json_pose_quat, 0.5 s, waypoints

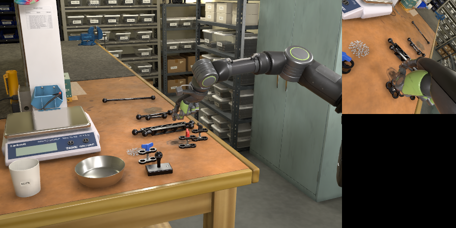R 603 -83 121, -3 2 -100, 76 -64 -4, 0, tips 33 71 88, 30 104 107, 6 47 62, -12 44 57, -26 42 54. Camera 160 963 535, 41 -86 -32, -90 -43 -1
{"arm": {"position": [0.603, -0.083, 0.121], "rotation": [0.018, -0.906, -0.422, 0.011], "gripper": 0.000, "thumb": [0.033, 0.071, 0.088], "index": [0.030, 0.104, 0.107], "middle": [0.006, 0.047, 0.062], "ring": [-0.012, 0.044, 0.057], "little": [-0.026, 0.042, 0.054]}}

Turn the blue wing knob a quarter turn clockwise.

{"arm": {"position": [0.642, -0.054, 0.126], "rotation": [0.033, -0.649, -0.759, 0.038], "ring": [-0.012, 0.044, 0.058], "little": [-0.026, 0.043, 0.054]}}
